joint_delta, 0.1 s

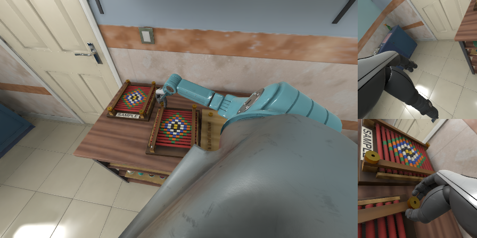R joints 21 46 -15 89 32 -61 26, 521 -433 876, 0 1 -100, 97 -23 0, 33, tips 15 23 124, 24 71 125, 6 71 126. L joints 119 93 -104 142 68 -73 52, 367 336 1105, 0 0 -100, -100 0 0, 96, tips 15 12 123, 21 -106 124, 4 -106 125. Torso joints 366. Base. Head -52 51. Camera 96 -59 1416, 39 -49 -78, -78 -62 0

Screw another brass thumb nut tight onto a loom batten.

R505499497500496492503489t500508500i500492500m500494499 B500500500 E501500
